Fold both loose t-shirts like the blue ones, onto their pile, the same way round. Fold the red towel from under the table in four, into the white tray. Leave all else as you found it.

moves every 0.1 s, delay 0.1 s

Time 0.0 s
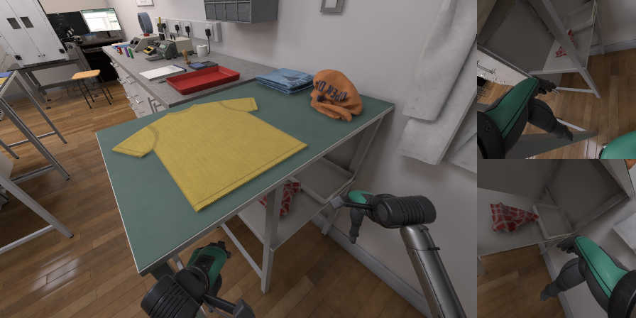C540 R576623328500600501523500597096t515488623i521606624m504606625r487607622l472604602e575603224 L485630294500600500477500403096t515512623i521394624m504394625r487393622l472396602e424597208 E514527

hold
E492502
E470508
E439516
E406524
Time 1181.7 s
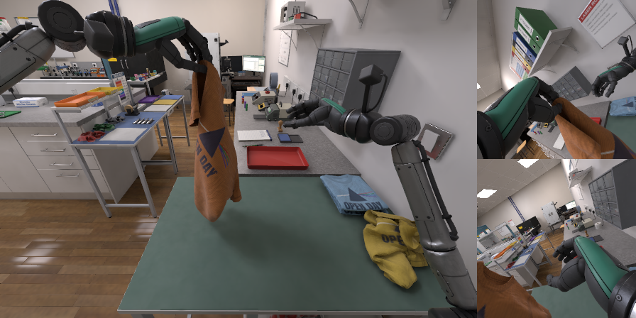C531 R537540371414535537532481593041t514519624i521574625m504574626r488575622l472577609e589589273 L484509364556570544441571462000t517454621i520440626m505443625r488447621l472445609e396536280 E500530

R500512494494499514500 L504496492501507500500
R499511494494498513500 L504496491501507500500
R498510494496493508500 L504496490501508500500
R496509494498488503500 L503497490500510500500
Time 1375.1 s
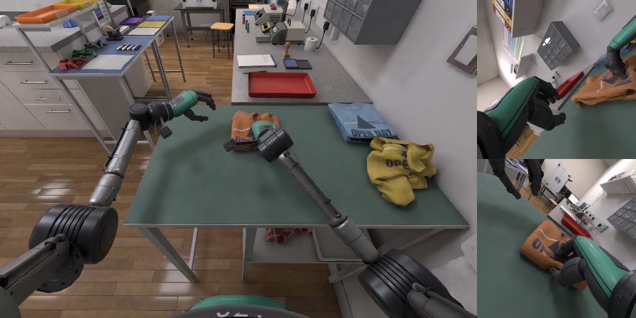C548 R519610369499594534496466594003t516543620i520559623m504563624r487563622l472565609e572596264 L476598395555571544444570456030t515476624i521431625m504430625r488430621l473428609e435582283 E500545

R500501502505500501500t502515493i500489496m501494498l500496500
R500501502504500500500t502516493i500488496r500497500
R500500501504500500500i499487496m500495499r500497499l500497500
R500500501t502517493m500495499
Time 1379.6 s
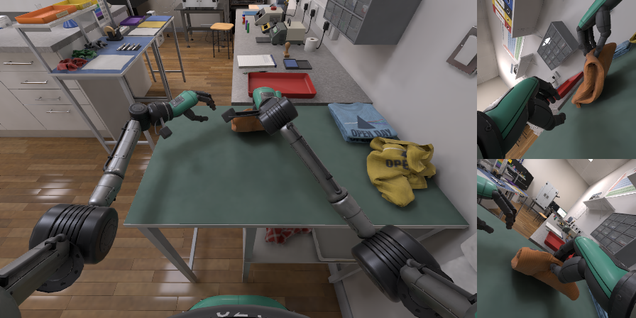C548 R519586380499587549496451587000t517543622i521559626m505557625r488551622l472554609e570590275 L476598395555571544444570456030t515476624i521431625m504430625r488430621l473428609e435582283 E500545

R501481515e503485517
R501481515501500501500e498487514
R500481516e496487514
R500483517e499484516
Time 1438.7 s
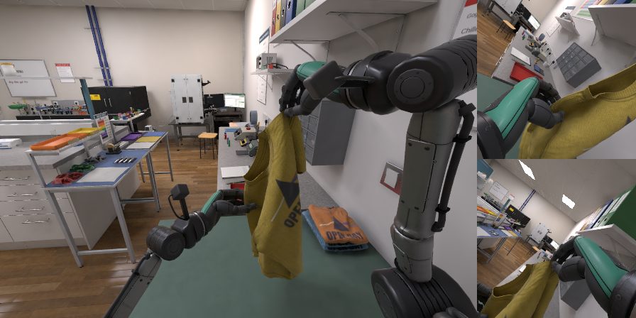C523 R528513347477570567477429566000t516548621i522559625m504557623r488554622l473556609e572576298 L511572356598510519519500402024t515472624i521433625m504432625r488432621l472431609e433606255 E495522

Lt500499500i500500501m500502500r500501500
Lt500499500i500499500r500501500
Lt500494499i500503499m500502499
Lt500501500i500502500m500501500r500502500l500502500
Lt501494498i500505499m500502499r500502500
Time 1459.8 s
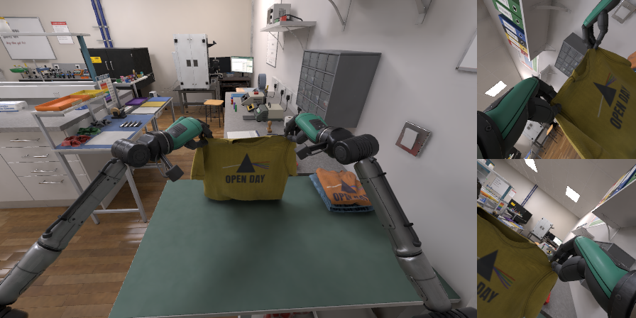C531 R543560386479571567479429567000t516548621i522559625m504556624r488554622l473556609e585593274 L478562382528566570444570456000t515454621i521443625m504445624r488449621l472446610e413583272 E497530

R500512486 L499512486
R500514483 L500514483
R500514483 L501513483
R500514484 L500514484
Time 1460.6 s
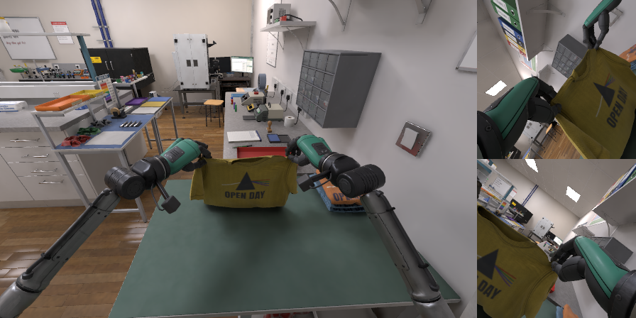C531 R543571373479571568479429567000t516548621i522559625m504556624r488554622l473556609e587600260 L478574369528566570444570456000t515454621i521443625m504445624r488449621l472446610e409589261 E497530

R500515484 L500514484
R500515484 L500515484
R500515484 L500515484
R500516484 L500516484
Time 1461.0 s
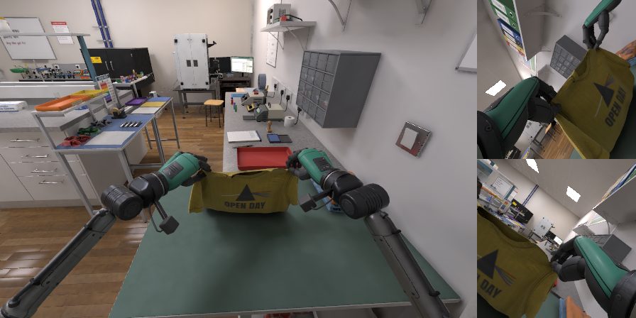C531 R543578366479570568479429567000t516548621i522559625m504556624r488554622l473556609e588602251 L478580363528566570444570456000t515454621i521443625m504445624r488449621l472446610e407592253 E497530

R500516484 L500516484
R500517484 L501516484
R500516484 L500516484
R501516484 L500516484
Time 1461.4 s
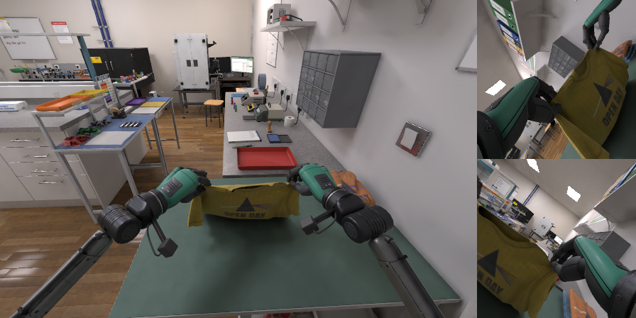C531 R543585359479571568479429567000t516548621i522559625m504556624r488554622l473556609e589604241 L478587356528566570444570456000t515454621i521443625m504445624r488449621l472446610e406595245 E497530

R501516484 L500516484
R501517484 L501516484
R501517484 L501517485
R502517485 L502517485
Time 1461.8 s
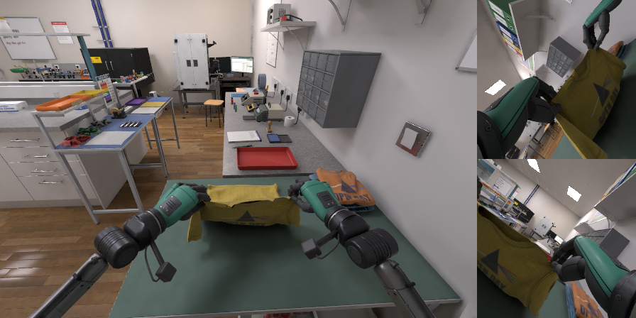C531 R543593352479571568479429567000t516548621i522559625m504556624r488554622l473556609e589605231 L478595349528566570444570456000t515454621i521443625m504445624r488449621l472446610e405596237 E497530

R502517485 L502517485
R501517485 L502517485
R501516486 L501516486
R501510491 L501510491
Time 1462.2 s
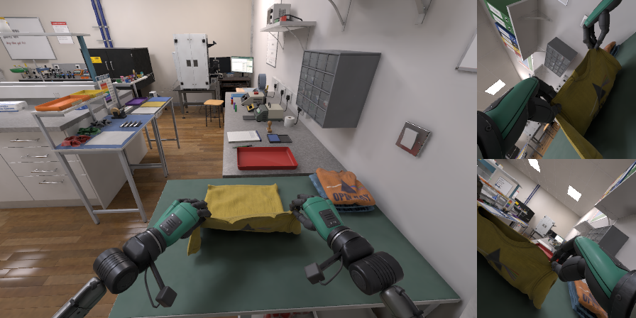C531 R544600346479571568479429567000t516548621i522559625m504556624r488554622l473556609e589604221 L479602342528566570444570456000t515454621i521443625m504445624r488449621l472446610e406597230 E497530

hold
hold
hold
hold
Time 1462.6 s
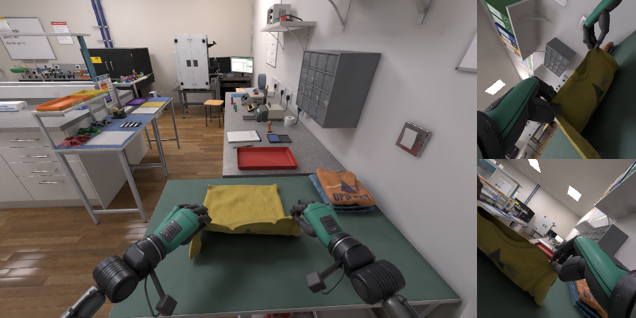C531 R544602344479571568479429567000t516548621i522559625m504556624r488554622l473556609e589603218 L479604341528566570443570456000t515454621i521443625m504445624r488449621l472446610e406597227 E497530

hold
E501505
E505524
E510548
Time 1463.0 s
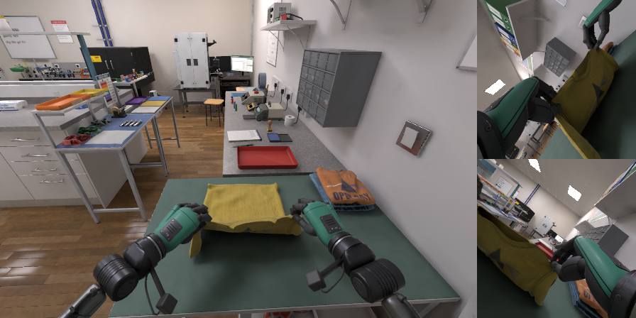C532 R545602344479571568479429567000t516548621i522559625m504556624r488554622l473556609e589603218 L479604341528566570443570457000t515454621i521443625m504445624r488449621l472446610e406597228 E497531

E512561
E510551
hold
hold
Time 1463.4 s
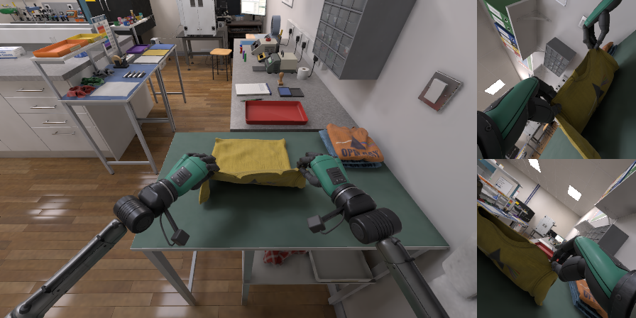C545 R550597345482571569482429568000t516548621i522559625m504556624r488554622l473556609e588598216 L485599344532566568441570459000t515454621i521443625m504445624r488449621l472446610e406592235 E500544

hold
hold
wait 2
R500500499 L500500499500500499500
R502504496499500499500 L501503495
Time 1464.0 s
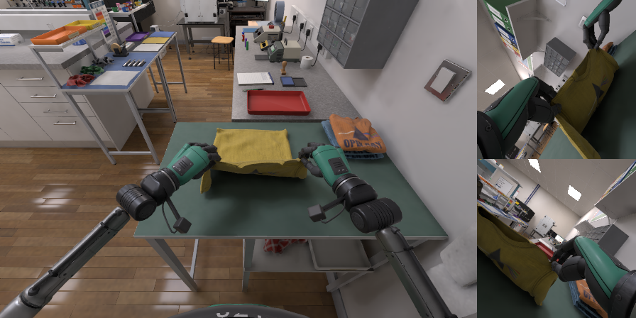C546 R551597345483571569483429568000t516548621i522559625m504556624r488554622l473556609e588598216 L485599344532566568442570460000t515454621i521443625m504445624r488449621l472446610e406592235 E500545

R503508492 L502507491
R504510489498500500500 L503509490499500500500
R504510489498500500500 L503508490499501500500
R503510490 L503508490499501500500
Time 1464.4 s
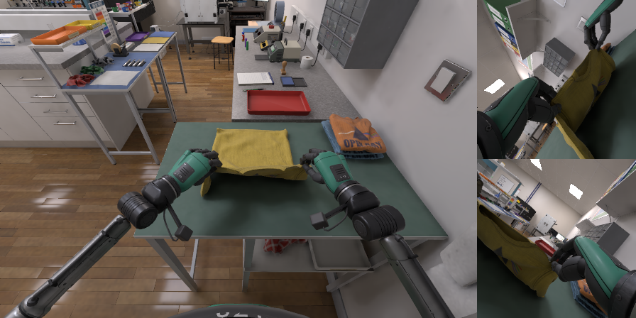C546 R552600341483572567482431570000t516548621i522559625m504556624r488554622l473556609e589596213 L486602341532566567442570459000t515454621i521443625m504445624r488449621l472446610e406592233 E500545

R503510490498500499500 L502509490499501499500
R504510490498500499500 L503509490
R504510490498500499500 L503508489499501500500
R503510489 L503509488497501500500
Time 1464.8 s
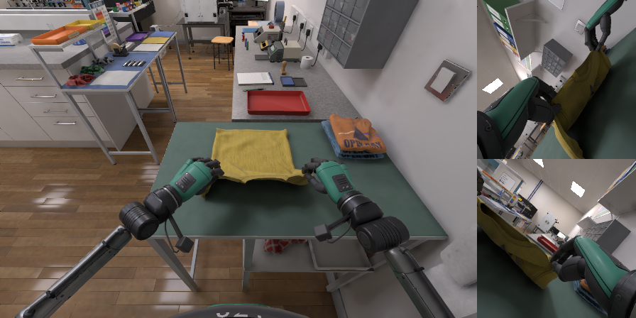C546 R554605337484574565482433572000t516548621i522559625m504556624r488554622l473556609e590594208 L488606337534567566442570459000t515454621i521443625m504445624r488449621l472446610e406592229 E500545

R503509488 L503510488496501499500
R503510487 L503510488496501499500
R503511487 L502510488497501499500
R503511487 L502510488497500499500
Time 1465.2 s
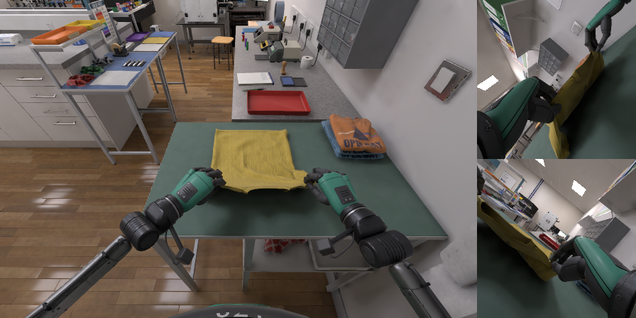C546 R555609331484575565481433572000t516548621i522559625m504556624r488554622l473556609e591591203 L489610331536570562442569456000t515454621i521443625m504445624r488449621l472446610e405591226 E500545

R503510488 L502510488496500499500
R501509488 L501509489496501499500
R498510489 L498509490496502499500
R497510489 L496509490495501498500
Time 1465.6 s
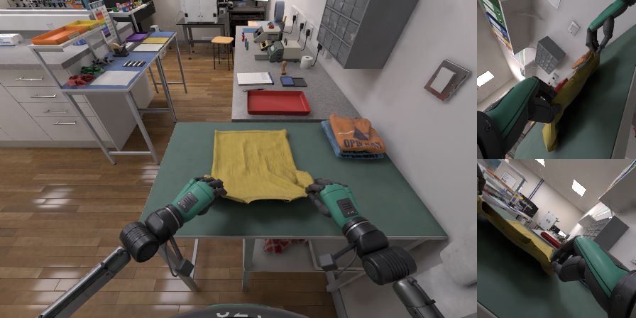C546 R555614326484575565481433572000t516548621i522559625m504556624r488554622l473556609e591588197 L490615326537572558443567453000t515454621i521443625m504445624r488449621l472446610e405590222 E500545

R497509489 L496510489495501498500
R497510489 L497510489495501498500
R497509490 L497509490496501499500
R498506493 L498505494
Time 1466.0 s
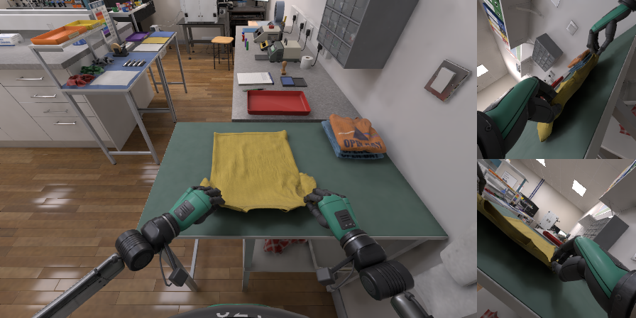C546 R554618321484575565481433572000t516548621i522559625m504556624r488554622l473556609e589586193 L488619321540575552444565449000t515454621i521443625m504445624r488449621l472446610e401587221 E500545

hold
hold
hold
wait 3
R499502500 L499502500499501499500
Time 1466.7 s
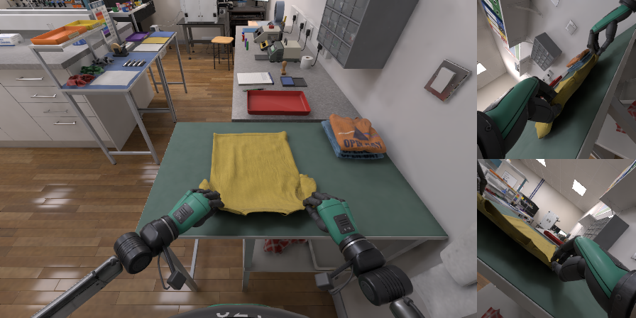C546 R554619320484575565481433572000t516548621i522559625m504556624r488554622l473556609e588586192 L488620320540576551444565449000t515454621i521443625m504445624r488449621l472446610e400586221 E500545

R498505499 L497504499
R497507499 L497505499498501499500
R497506499 L497505499498502499500
R498504499
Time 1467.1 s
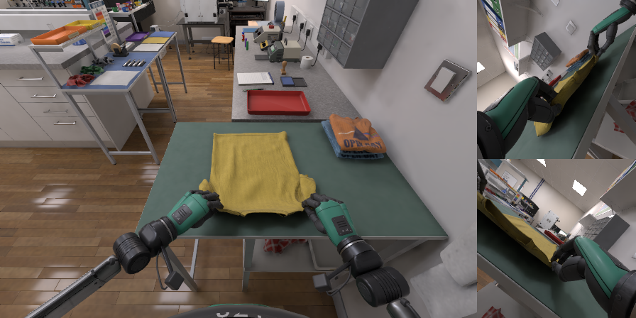C546 R553621320484575565481433572000t516548621i522559625m504556624r488554622l473556609e587586192 L487622320542576549444564448000t515454621i521443625m504445624r488449621l472446610e397583224 E500545

hold
hold
hold
hold
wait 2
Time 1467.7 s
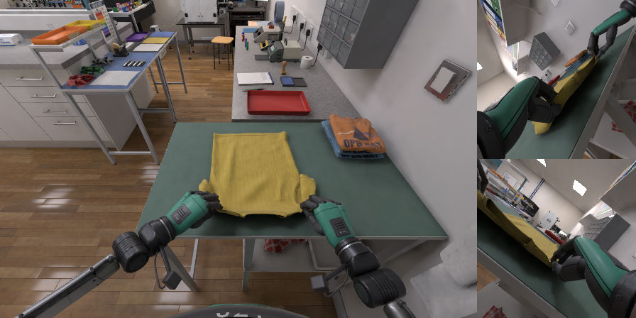C546 R552622320484575565481433572000t516548621i522559625m504556624r488554622l473556609e587586192 L487622320543576548443564449000t515454621i521443625m504445624r488449621l472446610e396583225 E500545

R500499499t501513494i498487495m501497499l500501500 L499499498t502485493i499513495m501504498r500499500l500499500
R501499498t500501499i499493498m501500500r500503500l500503500 L499499497t501496499i499507498m501501500r500496500l500496500
R501499497t499484503i499504500m500508501r500511500l500511500 L498499497t500513503i499495500m500492501r500490500l500493500
R501500496t499485503i500501500m500504501r500506500l500506500 L497499496t500512503i499498500m500496501r500493500
R501500496t499480503i500508500m500509501r500509500l500507500 L497500495500500499500t499519503i500493500m500491501r500491500l501493500
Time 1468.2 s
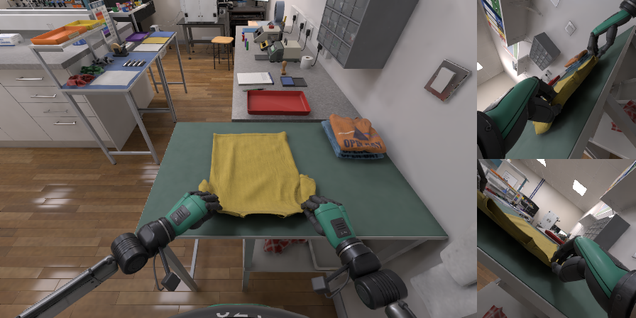C546 R553622319484575565481433572000t516544621i521559625m504558624r488558622l473560609e587586191 L486622319543576548443564449000t516456622i521441626m504443625r488444621l472442609e396582224 E500545

R501499496t499488502i500507501m500506501r500506500l500506500 L497500496i500492500m500492500r500491500l500493500
Rt500494500i500506500 Lt500508500i500494500l500493500
Rt500499500 Lt500502500m500497500l500494500
hold
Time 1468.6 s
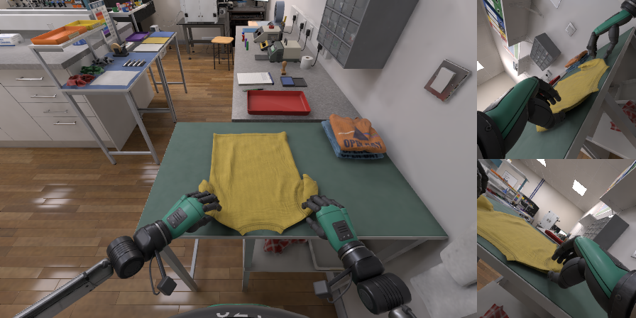C546 R553622317484575565481433572026t515526624i521567625m504567625r488567622l473569609e587585190 L485622317543576548444565449026t515474625i521433625m504433625r488433621l473432610e394581223 E500545

hold
hold
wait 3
R501499495t500499500i500501500m500501500r500501500l500501500 L497499496t500501500i500499500m500499500r500499500l500499500
R502499491 L493499493
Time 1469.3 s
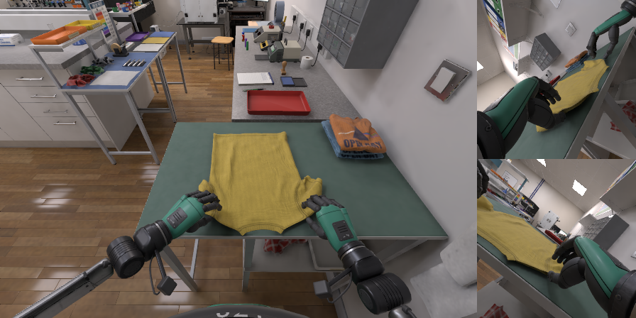C546 R553622317484575565481433572026t515526624i521568625m504567625r488568622l473570609e587584189 L485622317543576548444565449026t515474625i521433625m504432625r488432621l473430610e394580223 E500545

R502498489r500501500 L491498491
R502496490t500497500i500502500m500503500r500503500l500503500 L492497492t500502500i500498500m500499500r500499500l500499500
R502490495499500500500t500497500i500503500m500503500r500503500 L492490496497501502500t500503500i500497500m500497500r500497500l500497500
R502483501498500500500t500497500m500503500l500503500 L492482501494502503500
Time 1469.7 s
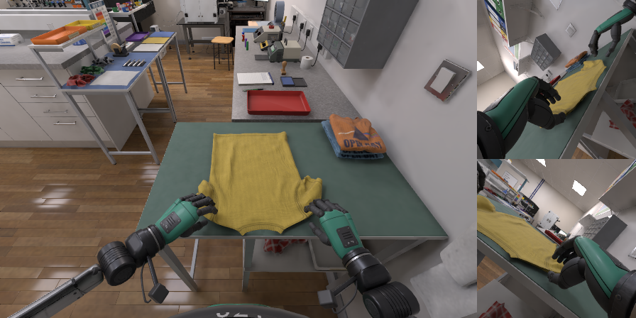C546 R554621313484575565481433572028t515525624i521569625m504569626r488569622l473571609e588581186 L482621314544576548444565449028t515475625i521432626m504431625r488431621l473429610e391577221 E500545

R503479504498500500500 L492479503492503503500
R503479506498500500500t500497500i500502500m500503500r500503500l500503500 L492479504493503503500t500502500i500499500m500499500r500499500
R502481515496500499500t500497500i500503500m500503500r500504500l500503500 L491481513494503504500t500504500i500497500m500497500r500497500l500497500
R501482525495500498500r500503500 L491484523494502505500i500497500
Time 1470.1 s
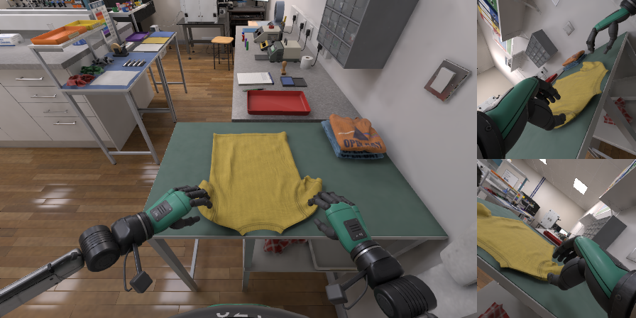C546 R555612315484577562481436575036t515521624i521572625m504573626r488573622l473575610e591581188 L478612315541583538439556444034t515478625i521429626m504428625r488428621l473426610e384567228 E500545

R501483529494500498500 L490485529495502506500e493488531
R501483530494500499500 L490486530495502506500e496490529
R501483529494500499500e505520540 L490486529495503506500e500495526
R501483528494500498500e505517542 L490485529496503506500
